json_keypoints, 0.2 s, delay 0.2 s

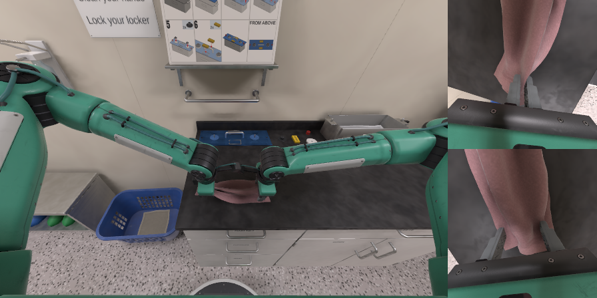R 473 -139 24, 21 1 -98, 98 0 21, 60. L 460 54 54, 24 0 -97, -97 0 -24, 8. Base. Head 0 41. Camera 139 0 536, 75 0 -66, 0 -100 0
{"right": {"points": [448.0, -139.7, 141.5, 433.4, -138.8, 15.8, 511.8, -138.9, 32.3]}, "left": {"points": [430.8, 53.8, 170.2, 446.2, 53.9, 50.3, 473.4, 53.8, 57.1]}, "base": [0.0, 0.0, 0.000], "head": [0.002, 0.720]}

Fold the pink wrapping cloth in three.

{"right": {"points": [447.3, -139.7, 138.8, 435.7, -139.7, 13.4, 510.0, -140.3, 29.6]}, "left": {"points": [430.7, 53.6, 170.2, 447.2, 53.7, 50.6, 472.5, 53.7, 57.0]}, "base": [0.0, 0.2, 0.000]}
